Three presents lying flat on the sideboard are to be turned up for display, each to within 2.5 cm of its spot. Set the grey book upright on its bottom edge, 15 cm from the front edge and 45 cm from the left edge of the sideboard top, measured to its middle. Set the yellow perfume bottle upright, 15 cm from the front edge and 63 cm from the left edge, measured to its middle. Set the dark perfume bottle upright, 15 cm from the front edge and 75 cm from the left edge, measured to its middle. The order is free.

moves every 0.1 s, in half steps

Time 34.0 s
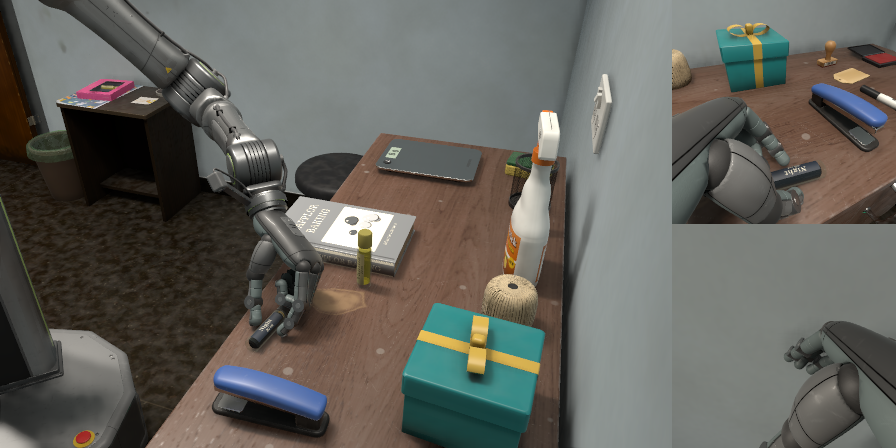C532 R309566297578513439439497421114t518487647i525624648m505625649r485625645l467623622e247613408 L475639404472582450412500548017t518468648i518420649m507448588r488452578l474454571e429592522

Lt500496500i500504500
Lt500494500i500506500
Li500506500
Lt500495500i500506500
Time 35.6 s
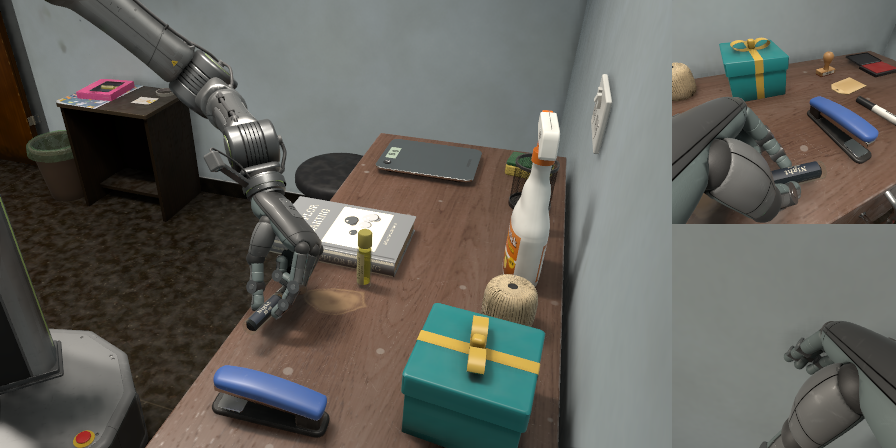C532 R309566297578513439439497421114t518487647i525624648m505625649r485625645l467623622e247613408 L475631405472582450412500548006t518461648i519428649m507447578r489451569l475452563e433589524

L497478500m500499497r499499498l500499499
hold
hold
Lr500498499l500499499
L499496501
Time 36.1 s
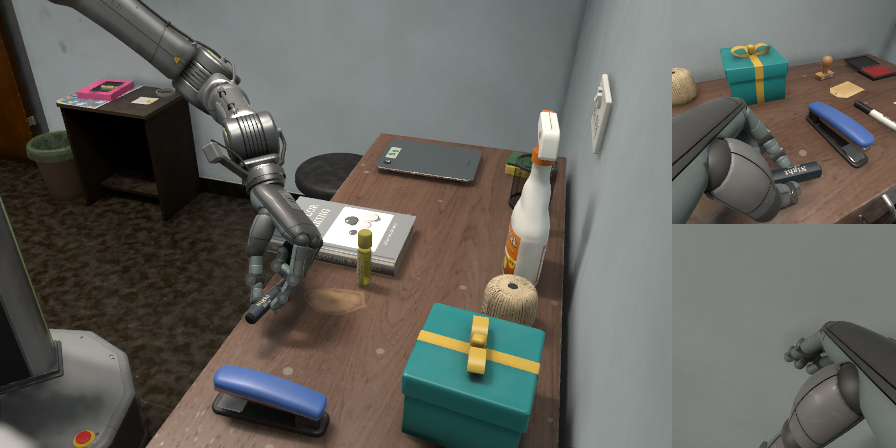C532 R309566296578513439439497421114t518487647i525624648m505625649r485625645l467623622e247613408 L475628404472582450412500548006t518461648i519428649m507446575r488449566l474451560e434587525

hold
L500496500503500497500
L501494499504502493500
L506494497512506486500
L511492497517510478500
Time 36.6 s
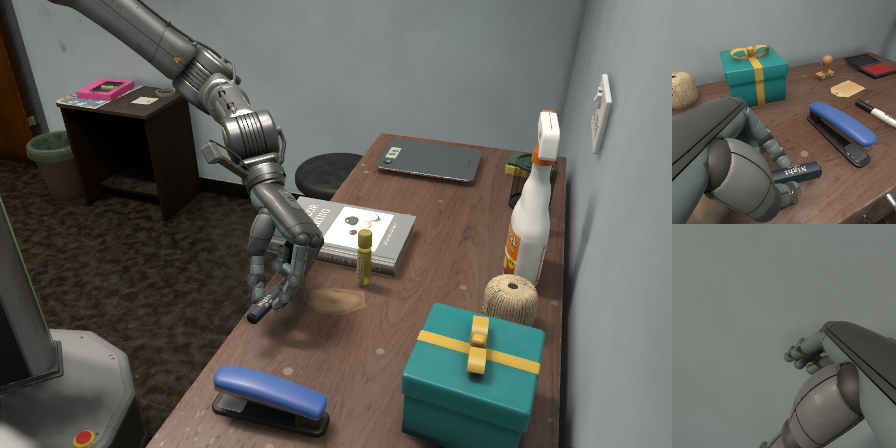C532 R309566297578513439439497421114t518487647i525624648m505625649r485625645l467623622e247613408 L476628404474584452413501549006t518461648i519428649m507446575r488449566l474451560e435587524

L517490495523512472500
L519488493526512469500
L520488492529512467500
L520490495530514465500
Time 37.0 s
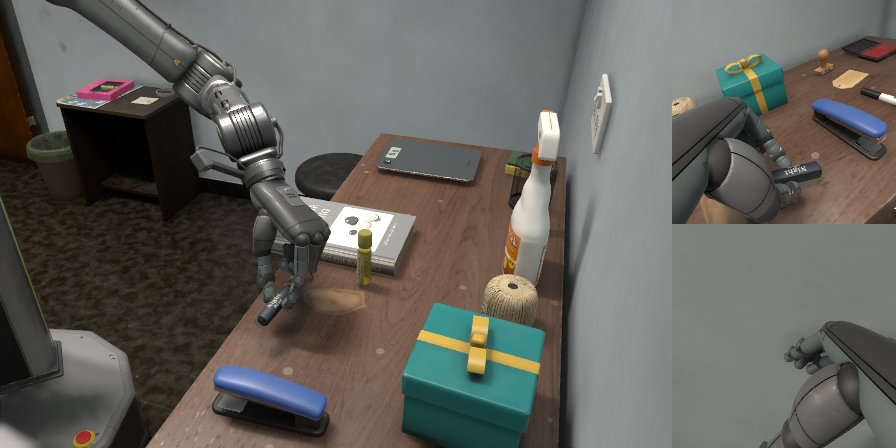C532 R309566296578514439439497421114t518487647i525624648m505625649r485625645l467623622e247613408 L479627404484592464417507555006t518461648i519428649m507446575r488449566l474451560e436588518

L520490495530514465500
L520490495529514467500
L519488493529514467500
L519488493530514465500
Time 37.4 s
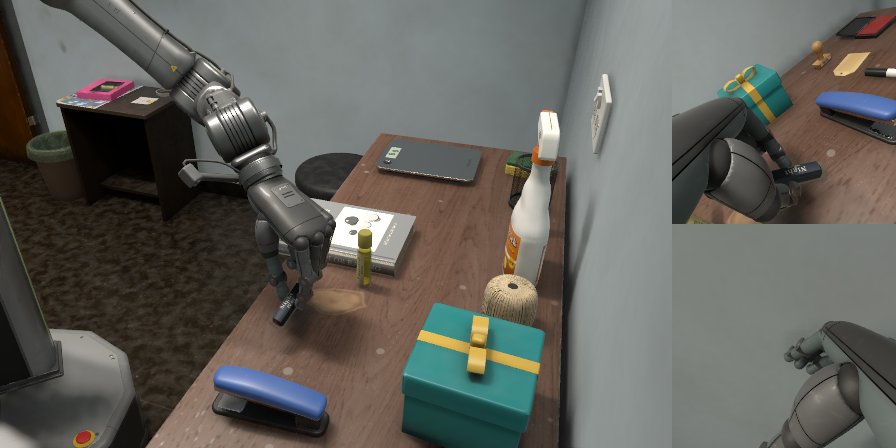C532 R309566296578513439439497421114t518487647i525624648m505625649r485625645l467623622e247613408 L484626404503599483425513564006t518461648i519428649m507446575r488449566l474450560e436590511

L516488493530514465500
L514490495530512465500
L514488495532512467500
L514490495532512467500
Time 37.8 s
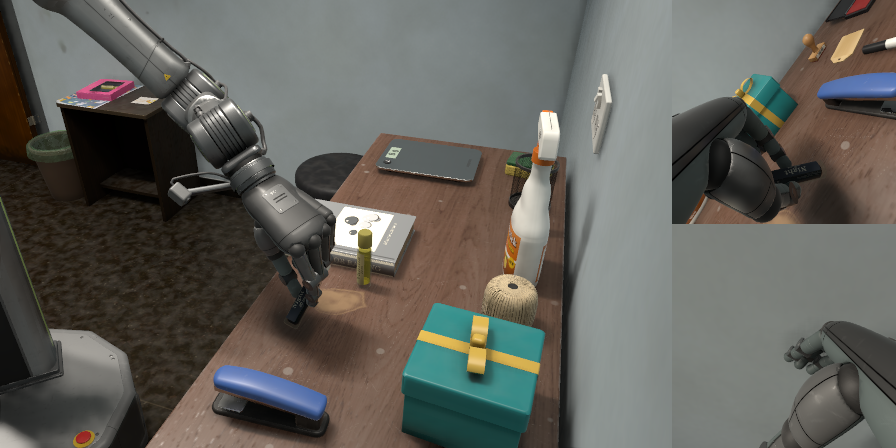C532 R309566296578513439439497421114t518487647i525624648m505625649r485625645l467623622e247613408 L488625403522598500433515572006t518461648i519428649m507446575r488449566l474450560e434593503

L517490495532512467500
L516492496532512467500
L516492496532512467500
L516492496530512465500
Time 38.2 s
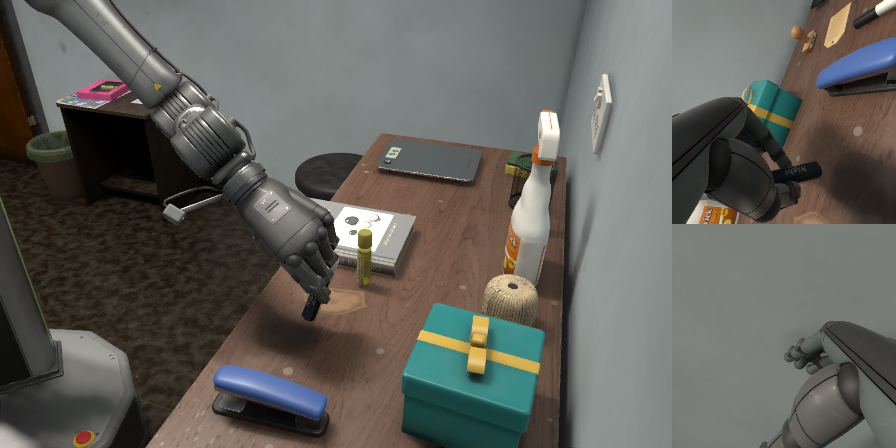C532 R309566296578514439439497421114t518487647i525624648m505625649r485625645l467623622e247613408 L492624403540590515441513580006t518461648i519428649m507446575r488449566l474451560e430596496

L516494496530512465500
L514494497529512467500
L511494497529512469500
L510496499526512472500
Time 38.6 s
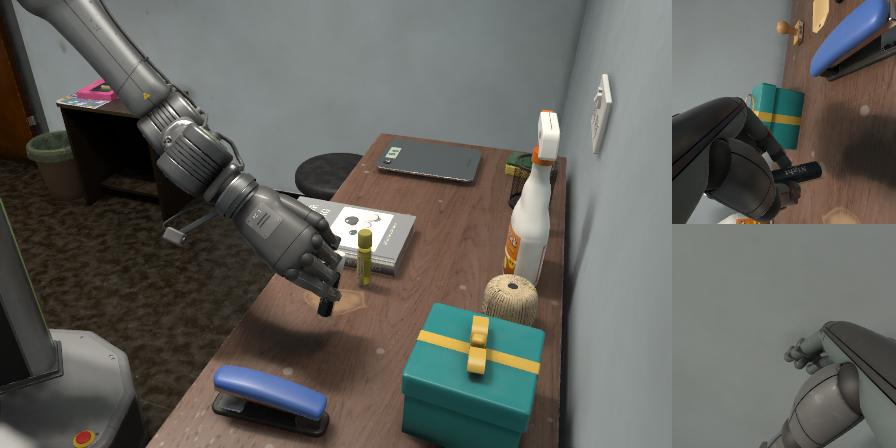C532 R309566296578513439439497421114t518487647i525624648m505625649r485625645l467623622e247613408 L496623403558577527449509586006t518461648i519428649m507446575r488449566l474451560e425599490

L509496497525510474500
L507500499522508476500
L506506497520508481500
L503512497517508483500
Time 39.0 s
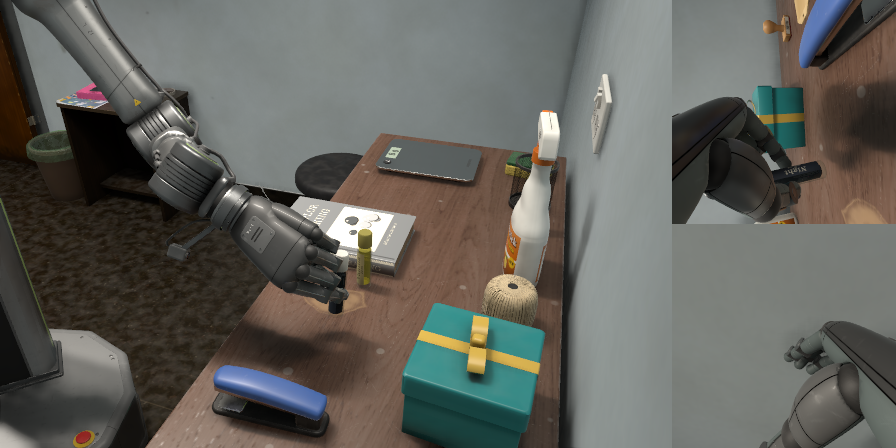C532 R309566296578513439439497421114t518487647i525624648m505625649r485625645l467623622e247613408 L498622403569564533455504589006t518461648i519428649m507446575r488449566l474451560e421602487

L501522499514506486500
L500530500510504490500
L497534500506502494500t503483495
L496530501
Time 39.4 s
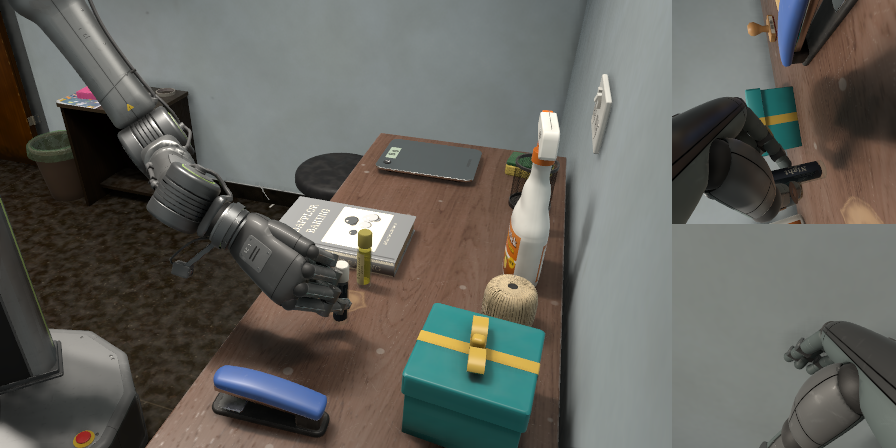C532 R309566296578513439439497421114t518487647i525624648m505625649r485625645l467623622e247613408 L499627402574558535457500590006t518461648i519428649m507446575r488449566l474451560e417604485

L496520501
L497510503
hold
hold
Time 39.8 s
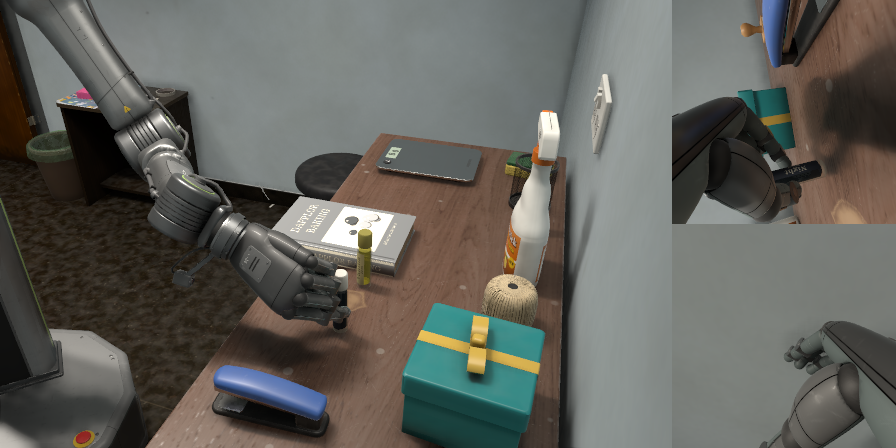C532 R309566296578513439439497421114t518487647i525624648m505625649r485625645l467623622e247613408 L499630403574557535457500590006t519461648i519428649m507446575r488449566l474451560e416605485

hold
L499500501
L499504501
L499506501
L497506500
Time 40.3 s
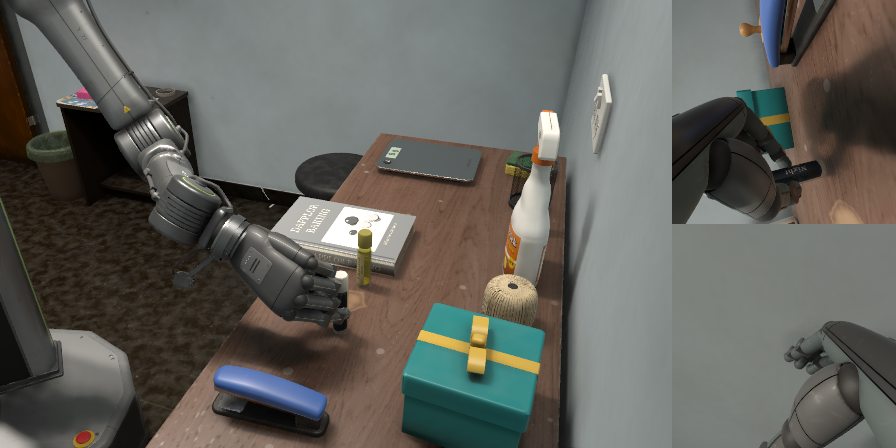C532 R309566296578513439439497421114t518487647i525624648m505625649r485625645l467623622e247613408 L499631403574557535457500590006t519461648i519428649m507446575r488449566l474451560e416605486

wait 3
L499498501t502487496i502512496
L499500501t500496499i500504499
Lt500501500i500499500
hold
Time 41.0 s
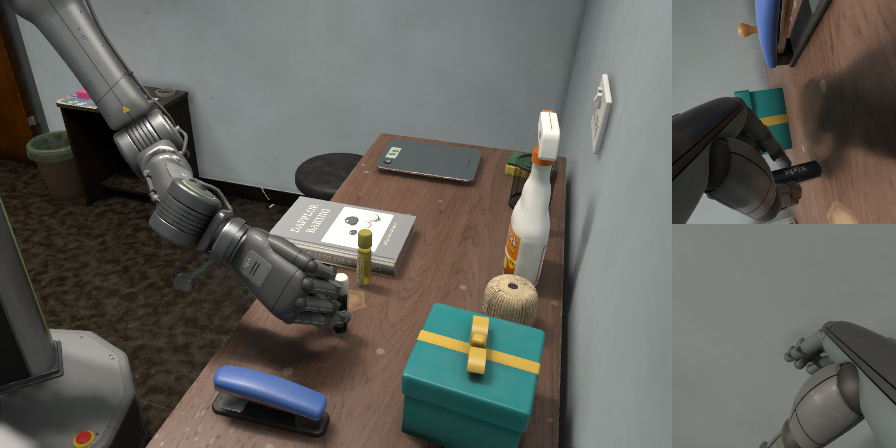C532 R309566296578513439439497421114t518487647i525624648m505625649r485625645l467623622e247613408 L499632402574557535457500591009t518462648i519426649m507446575r488449566l474451560e415605485

Lt500501500
Li500499500
Lt501503500i500497500
L496496501t500507500i499493500m500502503r500502503l501502502
L487488496t500510500i499491500m500501504r500501505l500501503
L475478491t499509500i499492500m500501509r500504505l501502507
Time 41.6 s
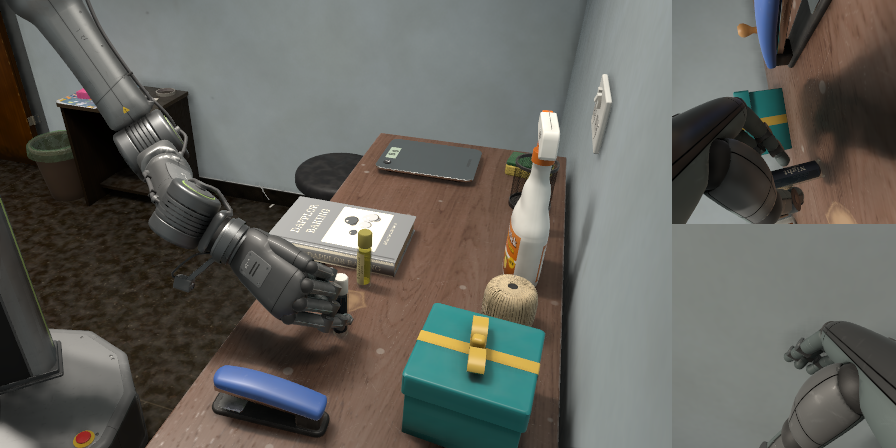C532 R309566296578513439439497421114t518487647i525624648m505625649r485625645l467623622e247613408 L498631402574557535457500590019t518470648i518418649m507448578r488450569l474452562e415605485

L458460482i500495500m500499506r500501507
L447444476m500499505r500501505l500501503
L447440476m500500503r500499504l500500502
L454448481m500500503r500500503l500500502
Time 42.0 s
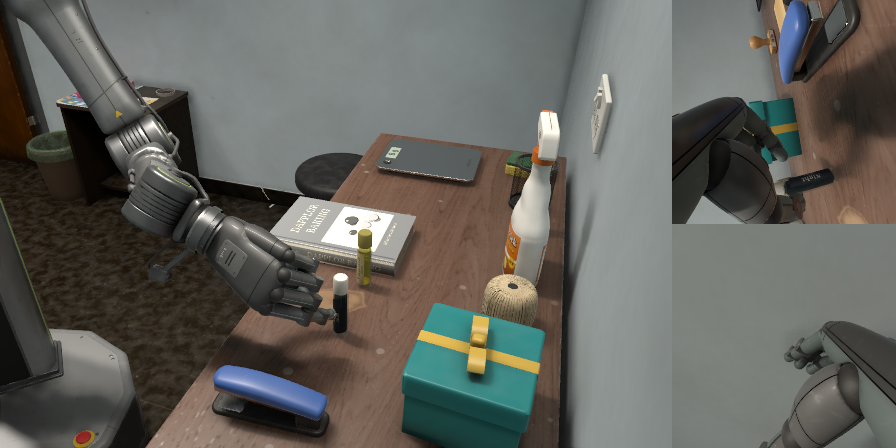C532 R309566296578513439439497421114t518487647i525624648m505625649r485625645l467623622e247613408 L491624399574557535458500591027t518475648i518413649m507447585r488452576l474453568e412606482

L473468490
L486482494m500500502l501500502
hold
L499496501
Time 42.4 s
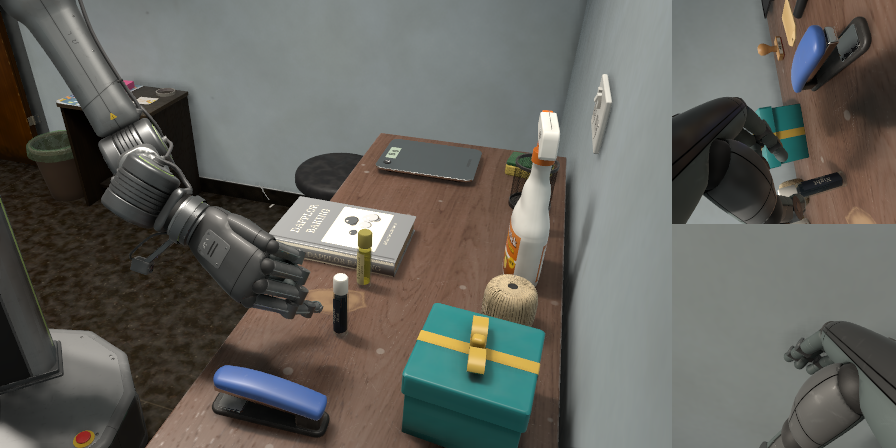C532 R309566296578513439439497421114t518487647i525624648m505625649r485625645l467623622e247613408 L488620397574557535458500591027t518475648i518413649m508448587r488452578l475453570e410607480

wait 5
L499498501
hold
hold
L499498501t500501501i500498501m500501502
Lt500509502i501489502m499500514r500501506l500501502
Lt500522502i503477502m498489538r499499529l502504515
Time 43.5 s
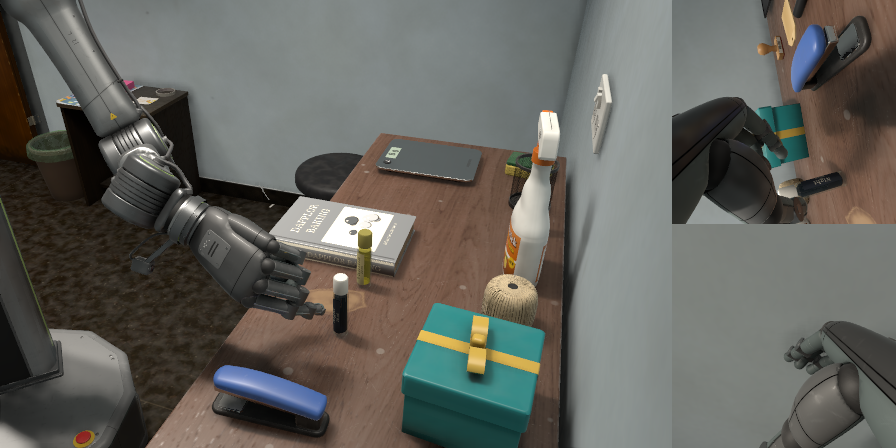C532 R309566296578513439439497421114t518487647i525624648m505625649r485625645l467623622e247613408 L488620397574557535457500591032t517478649i518409651m507449593r488453580l475454571e410607480

Lt500531499i502471499m497455554r497468559l499490545
Lt500527497i505477497m498432542r496435557l492451555
Li505487497m499443518r499436531l489427533
Lm501474501r500461505l494443505
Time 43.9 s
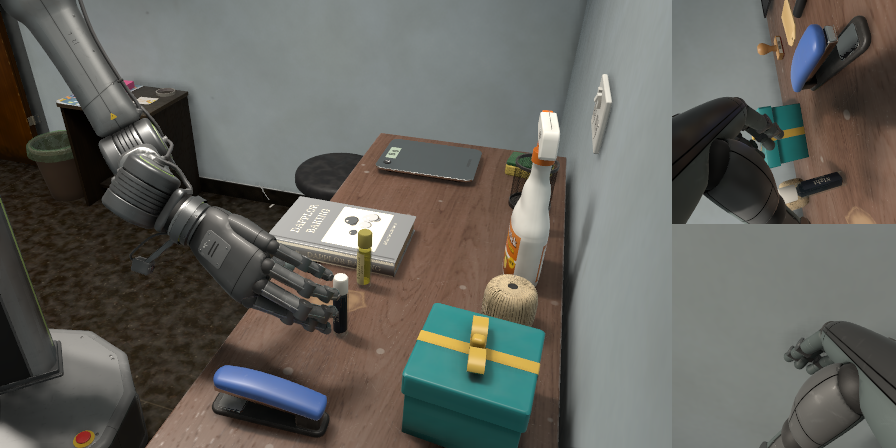C532 R309566296578513439439497421114t518487647i525624648m505625649r485625645l467623622e247613408 L488620397574557535457500591114t517512647i525377649m504381649r485389647l466395630e410607480

Lm500491499r500481498l499471492
Lm500496500r500489498l501488494
Ll500494497
hold
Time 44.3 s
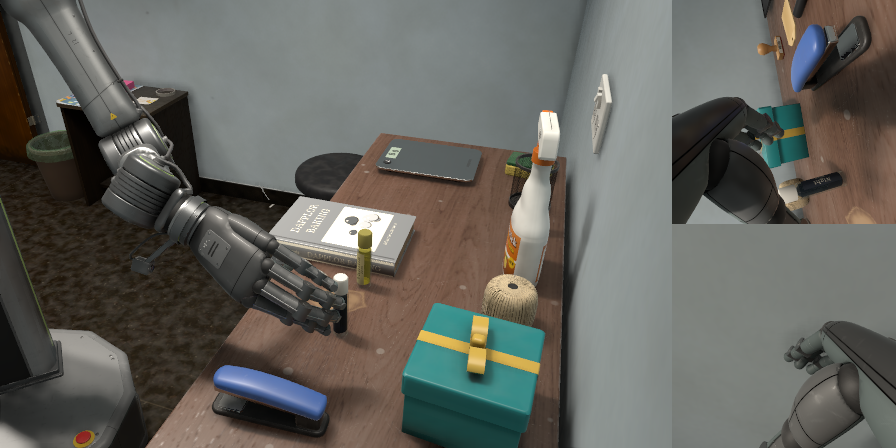C532 R309566296578513439439497421114t518487647i525624648m505625649r485625645l467623622e247613408 L488620397574557535458500591114t517513647i525376648m505375649r485375645l467377623e410607480

L493498504497498497500t500494501i500506501m500505500r500504500l500504502
L486500508493498493500t500490501i500509501m500509500r500508500l500508504
L473502518486496488500t500488500i500510500m500511500r500510500l500507504
L461506529478492483500t500489500i500509500m500510500r500510500l500505503
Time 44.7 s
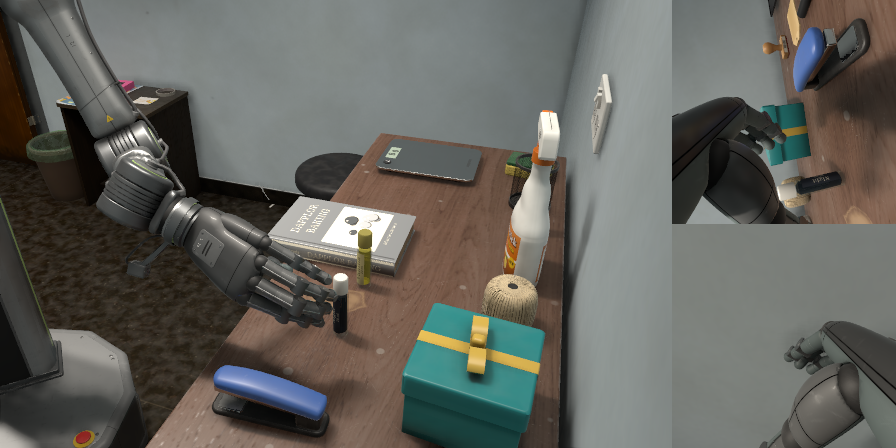C532 R309566296578513439439497421114t518487647i525624648m505625649r485625645l467623622e247613408 L485621399576556533456506590096t518500648i525387649m505386649r485385644l467385626e407608481

L453510543472490480500t500490500i500510500m500510500r500510500l501506503
L448510553467488474500t500490500i500510500m500510500r500510500l501508503
L448514561465488473500t500490500i500510500m500511500r500511500l500509502
L449516568464488471500t500496500i500504500m500505500r500505500l500505501
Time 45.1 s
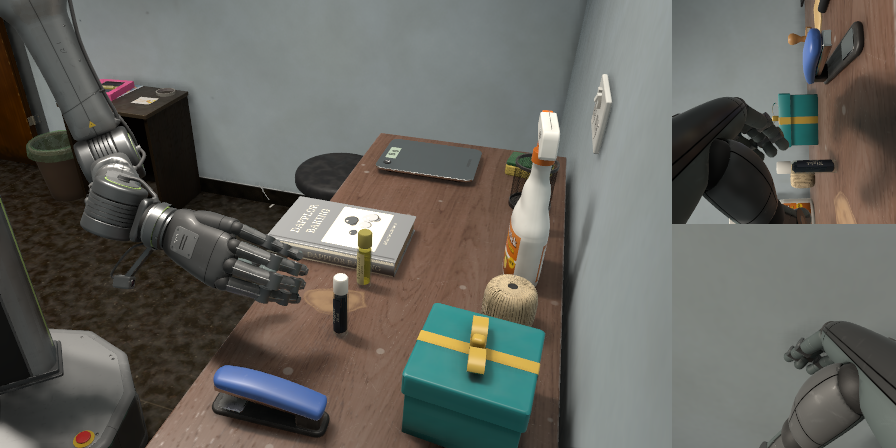C532 R309566296578513439439497421114t518487647i525624648m505625649r485625645l467623622e247613408 L479622406580552529453526584073t518489648i525399649m505398649r485397644l468395630e393614491

L452518574464488474500t500497500i500505500m500505500r500505500l499502500
L455520577464486474500t500501500i500501500m500500501r500504500l499499499
L458520580464486474500t500495500i500503500m500502500l499500498
L462522581462486472500t500499500i500501500r500501500l499493498
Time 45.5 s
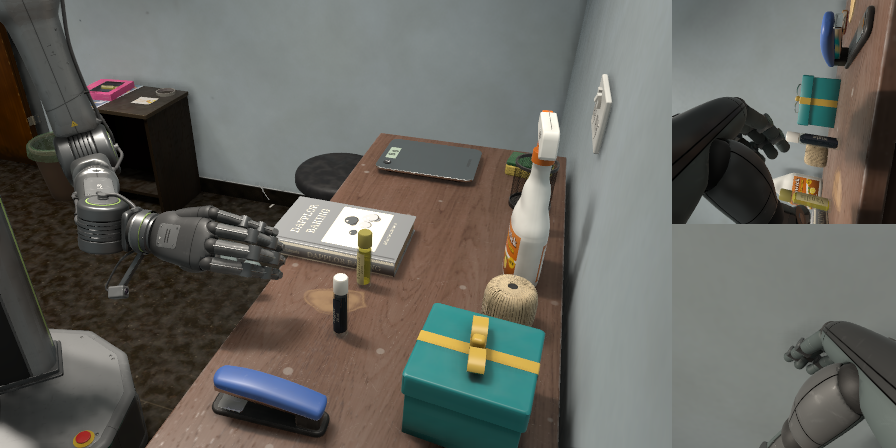C532 R309566296578513439439497421114t518487647i525624648m505625649r485625645l467623622e247613408 L470625420586544525453553570065t518485648i525403649m505401649r485403644l468401631e377617502

L463524583462488472500t500499500r500501500l499496498
L465526584462490472500t501493500i500505500m500503500l500501499
L463528586462492472500t500499500i500501500m500501500l500500499
L462530587462492472500m500501500l500503500
